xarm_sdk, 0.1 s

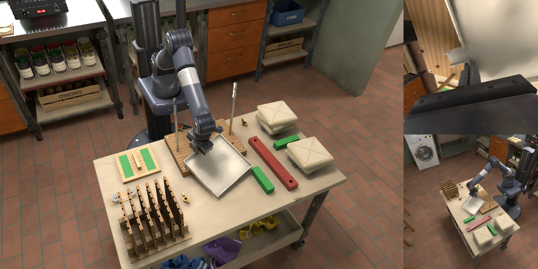R 540 -45 83, -30 0 -95, 91 31 -29, 3. Base. Camera 1340 -431 1055, -64 33 -70, 44 90 1
arm.set_servo_cartesian([540.1, -44.7, 82.8, -163.2, -5.6, 107.3])
arm.set_gripper_position(22)
base.move(0.0, 0.0, 0.0)

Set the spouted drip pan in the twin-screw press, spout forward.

arm.set_servo_cartesian([535.6, -44.0, 80.5, -165.0, -4.6, 107.2])
arm.set_gripper_position(0)
base.move(-0.1, 0.0, 0.0)
